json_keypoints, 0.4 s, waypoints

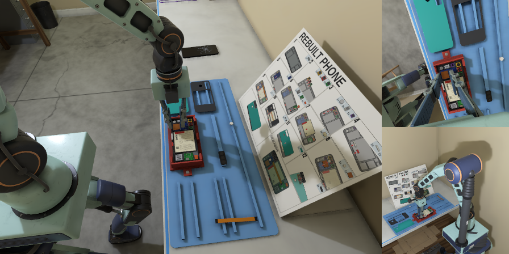R 355 195 51, 1 1 -100, 100 0 1, 26. Camera 369 -263 578, 4 63 -78, 99 -11 -3
{"arm": {"points": [354.8, 193.8, 170.7, 332.7, 194.5, 50.6, 378.2, 194.5, 50.8]}}

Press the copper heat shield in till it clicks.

{"arm": {"points": [353.5, 194.2, 165.0, 343.4, 194.9, 44.9, 364.9, 194.9, 45.0]}}
